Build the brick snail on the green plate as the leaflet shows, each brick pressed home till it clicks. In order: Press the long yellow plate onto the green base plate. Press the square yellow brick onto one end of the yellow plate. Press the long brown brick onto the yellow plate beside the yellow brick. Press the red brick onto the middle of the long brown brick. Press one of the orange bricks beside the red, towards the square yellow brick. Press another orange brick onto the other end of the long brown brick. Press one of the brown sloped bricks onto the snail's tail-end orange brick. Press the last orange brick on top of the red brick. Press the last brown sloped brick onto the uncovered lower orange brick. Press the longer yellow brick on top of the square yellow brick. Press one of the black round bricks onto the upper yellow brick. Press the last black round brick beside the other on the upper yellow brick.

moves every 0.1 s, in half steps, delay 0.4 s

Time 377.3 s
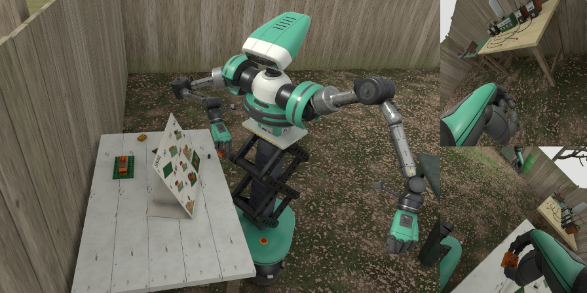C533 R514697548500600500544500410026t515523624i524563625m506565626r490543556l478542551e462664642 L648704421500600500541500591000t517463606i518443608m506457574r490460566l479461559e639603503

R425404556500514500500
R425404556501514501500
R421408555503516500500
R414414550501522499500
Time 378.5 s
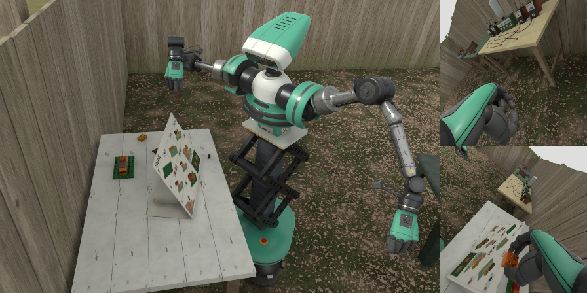C533 R459649579500600499494499400026t515523624i524563625m506565626r490543556l478542551e469645673 L648704422500600500541500591000t517463606i518443608m506457574r490460566l479461559e639603503

R410590476500556503500
R423604468500554503500
R427610464501552501500
R427612464500552503500
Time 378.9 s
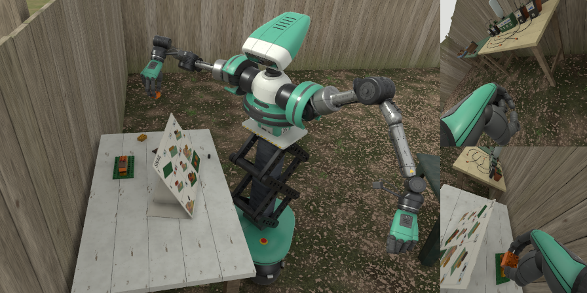C533 R434655580502600500453500412026t515523624i524563625m506565626r490543556l478542551e468646672 L648704421500600500541500591000t517463606i518443608m506457574r490460566l479461559e639603503

R430612464499552501500
R431612465499552501500
R435614466500550503500e485536434
R444618469500544503500e490536432
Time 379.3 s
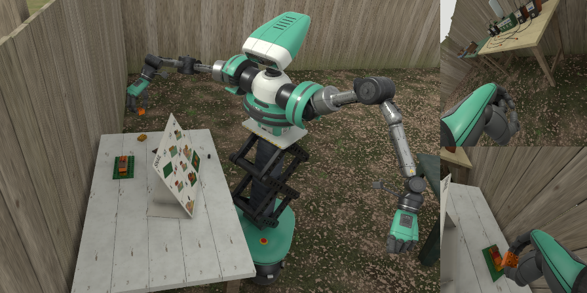C533 R417676574501600500423501437026t515523624i524563625m506565626r490543556l478542551e465652665 L648704422500600500541500591000t517463606i518443608m506457574r490460566l479461559e639603503

R457616476500532503500e496538444
R473612485501520501500t506530490i497479491
R486598492500512503500
R496580496
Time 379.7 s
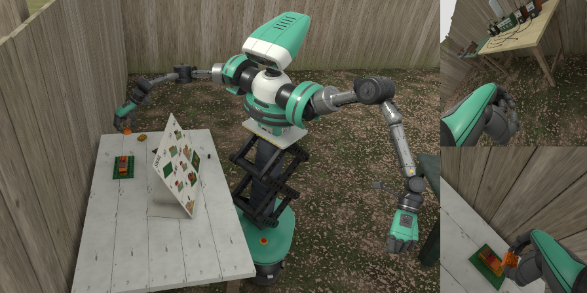C533 R403699568501600500405500468026t515523624i524563625m506565626r490543556l478542551e462659652 L648704421500600500541500591000t517463606i518443608m506457574r490460566l479461559e639603503

R501558499
R501536499
R501516499
R501506499500500500500
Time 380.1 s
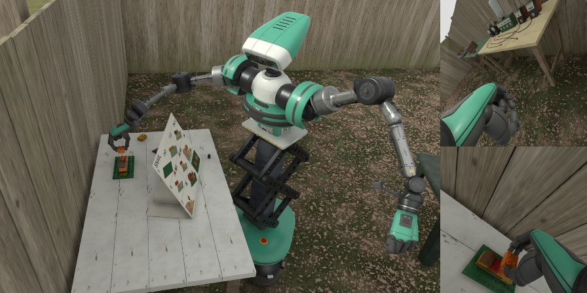C533 R397720565500600500402500482026t516523624i525563625m506564625r490543556l478542551e463667645 L648704421500600500541500591000t517463606i518443608m506457574r490460566l479461559e639603503

hold
hold
hold
hold
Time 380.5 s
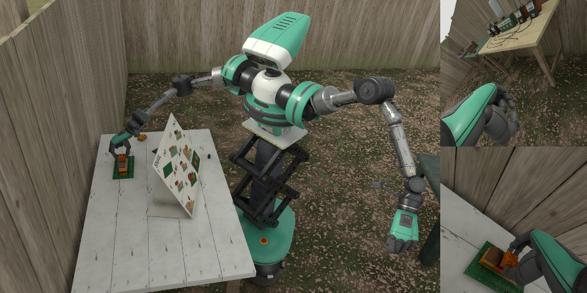C533 R398727565499600500402499482026t517523624i526563625m506564625r490543556l478542551e463669644 L648704421500600500541500591000t517463606i518443608m506457574r490460566l479461559e639603503

hold
R501500499499504499500t503531490
R503502494499508499500
R504504493499506499500
R504506496
R501506499500502500500
R500506500
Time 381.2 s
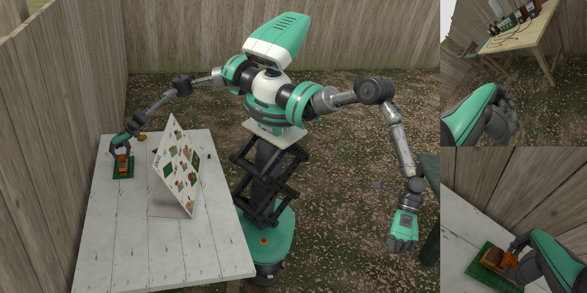C533 R398727565500600499401500484026t516523624i526563625m506564625r490543556l478542551e463669644 L648704421500600500541500591000t517463606i518443608m506457574r490460566l479461559e639603503

R497506500
R497506500
R499506501
R499508501
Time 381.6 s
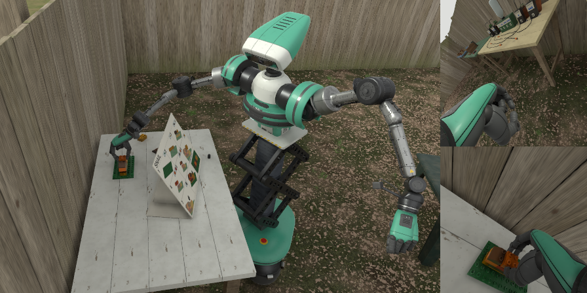C533 R398729564500600499401500486026t515523624i526562625m506564625r490543556l478542551e463670643 L648704421500600500541500591000t517463606i518443608m506457574r490460566l479461559e639603503

R500512500
R500516500
R501518501
R501520501
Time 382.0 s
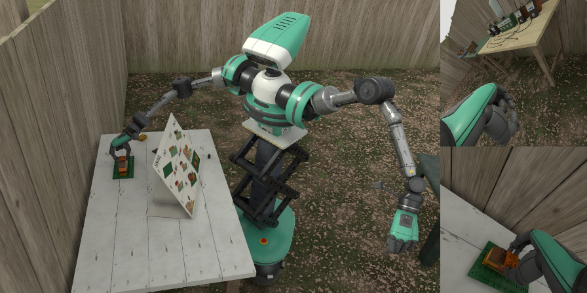C533 R398730564500600499401500486026t516523624i526562625m506564625r490543556l478542551e463670642 L648704421500600500541500591000t517463606i518443608m506457574r490460566l479461559e639603503

R500518500
hold
R501516501t505531490
hold
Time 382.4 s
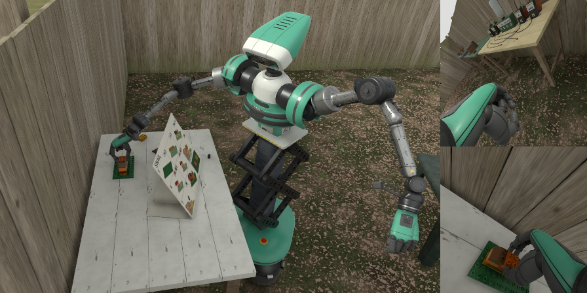C533 R398731564500600498401500487025t516523624i525562625m506564625r490543556l478542551e464670642 L648704422500600500541500591000t517463606i518443608m506457574r490460566l479461559e639603503

hold
R501512501t502516497i497490497m500496499
R501508501t499500500i500499500m500499500
R500504500t500499500i500501500m500501500
R501498501t500499500i501501500m500501500
R501480501t500499500i500502500m500502500
R501454501t500498500i500502500m500503500e493478507
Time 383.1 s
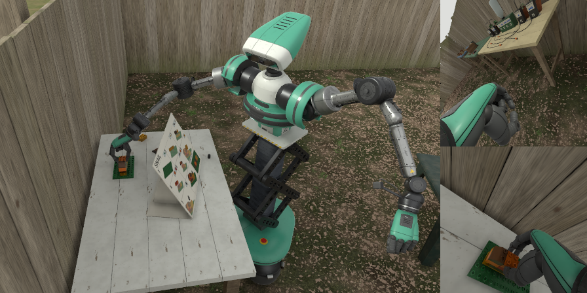C533 R398731564500600498401500487026t516522625i525563625m506564625r490543556l478542551e464670642 L648704422500600500541500591000t517463606i518443608m506457574r490460566l479461559e639603503

R503422503500498500500t500494500i499510500m500509500r500498503l500498503e491466516
R513404512500494500500t500490500i499515500m500514500r500497504l500499503
R538412536501484499500t500494500r500498506l501498506
R565432562501472499500i499507500l500499503
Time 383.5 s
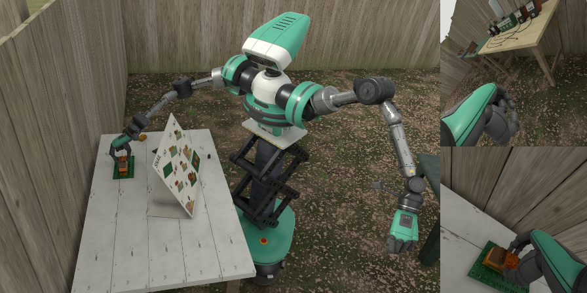C533 R398728564500600499401500486031t516520625i526565625m506566625r490543556l478542551e463669643 L648704421500600500541500591000t517463606i518443608m506457574r490460566l479461559e639603503

R583464587500460500500
R588486599500452500500r500500502l500500502
R586500607501446499500t500501500r500500502
R581508610501442499500r500500502
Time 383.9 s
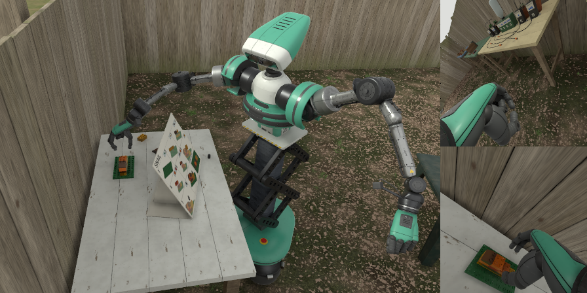C533 R403711569500600499402500479053t515512625i525579625m506580625r490540561l479540555e463661656 L648704421500600500541500591000t517463606i518443608m506457574r490460566l479461559e639603503

R574528605501442499500r500500502l500500502
R562552594501448499500r500500502
R541582564500466500500
R518602533500482500500
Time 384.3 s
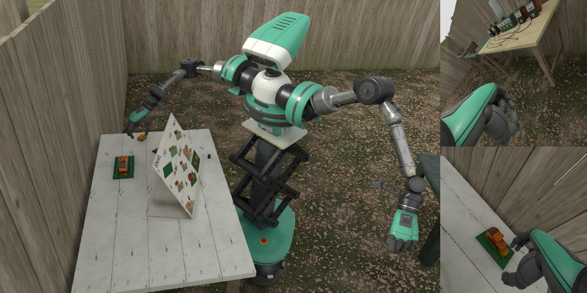C533 R421708589500600500416499446053t515512625i524580625m506581625r490540564l478540557e477649684 L648704422500600500541500591000t517463606i518443608m506457574r490460566l479461559e639603504

R506600511
R500582503
R500558500l501499500
R501538501
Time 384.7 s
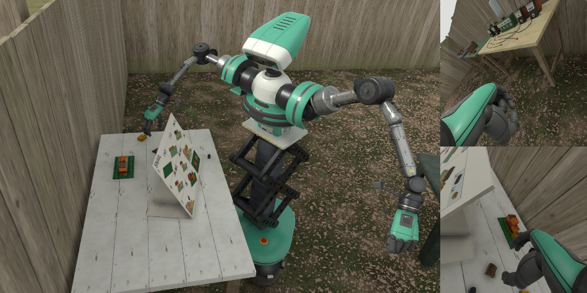C533 R432720606499600500436499423053t515513625i524580625m506581625r490540566l478540559e485641693 L648704422500600500541500591000t517463606i518443608m506457574r490460566l479461559e639603503

R501516501500500500500
hold
R500500500
hold
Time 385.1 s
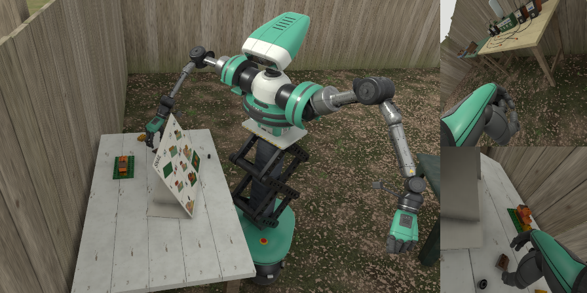C533 R432736606500600500437500422053t515513625i524580625m506581625r490540566l479539559e482646690 L648704421500600500541500591000t517463606i518443608m506457574r490460566l479461559e639603503

hold
R500508500t500505500i500495500m500495500
R500516500
R499524501500498500500t500505500i500495500m500495500
R499526501t499505500i500495500m500495500
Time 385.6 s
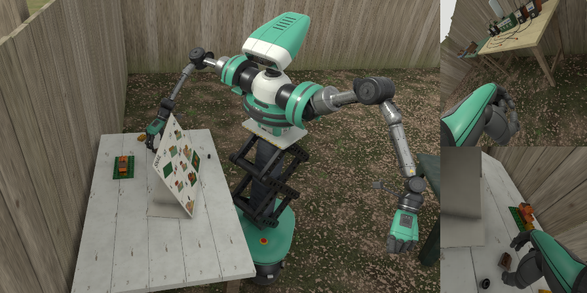C533 R432737607500600500437500422053t515513625i524580625m506581625r490540566l479539559e482646690 L648704421500600500541500591000t517463606i518443608m506457574r490460566l479461559e639603503

R500524500i500495500m500495500
R500518500t500504500i500495500m500495500
Rt500505500i500495500m500495500
R500502500t500505500i500495500m500495500
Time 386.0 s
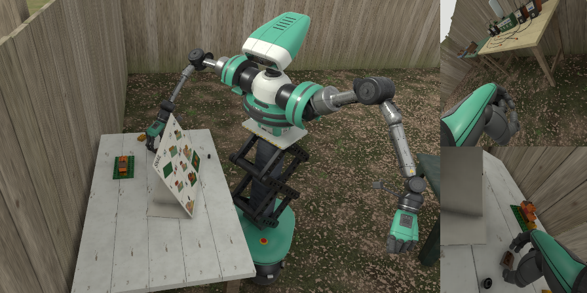C533 R432742607500600500438500421041t515518625i524574625m506575625r490540566l479539559e481648689 L648704421500600500541500591000t517463606i518443608m506457574r490460566l479461559e639603504

Rt500505500i500495500m500495500
Rt500501500i500497500m500498500
Rt501513497i499495499m500495498r500500499l500501499
Rt502525493i498490497m500490496r500500497l500501498
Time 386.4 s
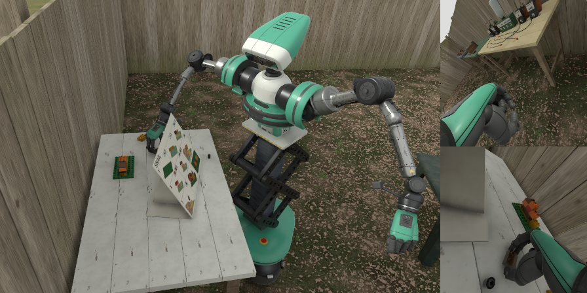C533 R432744607500600500438500421030t515523625i524568625m506569625r490540566l479539559e480649688 L648704421500600500541500591000t517463606i518443608m506457574r490460566l479461559e639603503

Rt503533488i498486495m499486494l501500497
Ri498485495r500500497l501500497
R500498500t503532488i498483495m499484494r500500497
R500486500r500500497l500500498
R500468500r500500497l500500498
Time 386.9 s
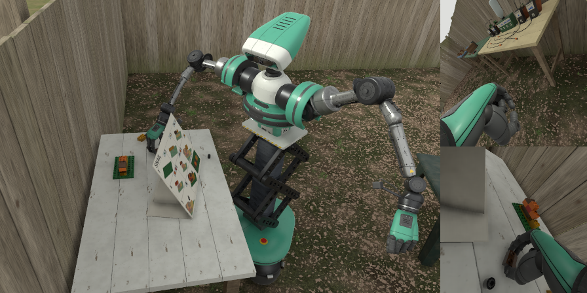C533 R432744607500600500438500421026t515526625i524567626m507567625r490540564l479540558e480649688 L648704421500600500541500591000t517463606i518443608m506457574r490460566l479461559e639603503

R500442503
R501422501m499484493r500500497l500501498
R499400499
R496388493500504500500e525472521
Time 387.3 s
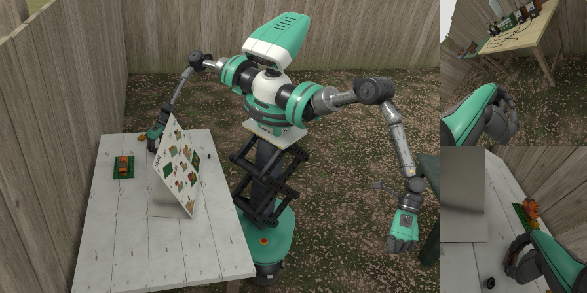C533 R432742607500600500438500421026t515526624i524566626m506567625r490540561l479539555e481648689 L648704421500600500541500591000t517463606i518443608m506457574r490460566l479461559e639603503

R482388478500516500500t504532488r499501499l500501499e509494505
R466404457499528499500
R449442435500540497500
R433472420501550499500r500501499l500501499
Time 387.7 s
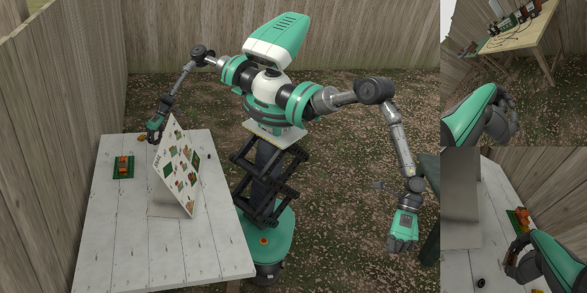C533 R432724607499600500438500422025t515526624i524566626m506567625r491540558l479540553e486641693 L648704422500600500541500591000t517463606i518443608m506457574r490460566l479461559e639603503

R421492414500554500500
R413500415499554501500
R407508421499550501500r500502499e440554380
R410520429501542501500e454540380
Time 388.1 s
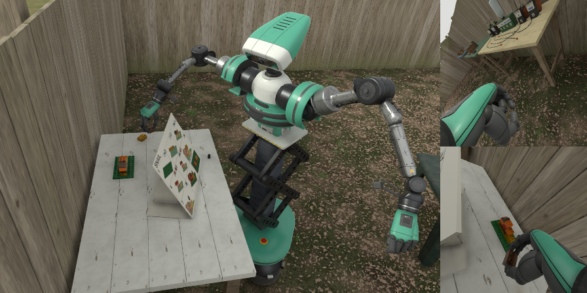C533 R424708596500600500422500438025t515526625i524566626m506567625r490541557l478541552e477648685 L648704422500600500541500591000t517463606i518443608m506457574r490460566l479461559e639603504

R432550450501530501500e473534406
R458578471500518503500
R480584489500508503500
R491570497
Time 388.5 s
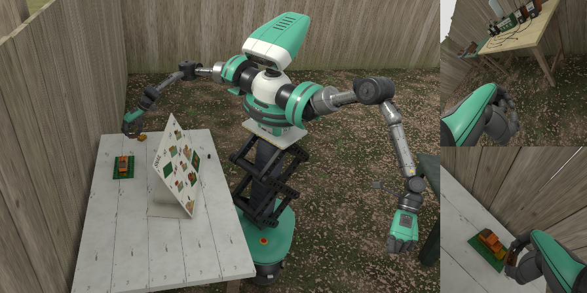C533 R405708579501600499404501470025t515526625i524566626m506567625r490543556l478542551e465660661 L648704421500600500541500591000t517463606i518443608m506457574r490460566l479461559e639603504

R497552500
R500534500
R503518500
R501506501
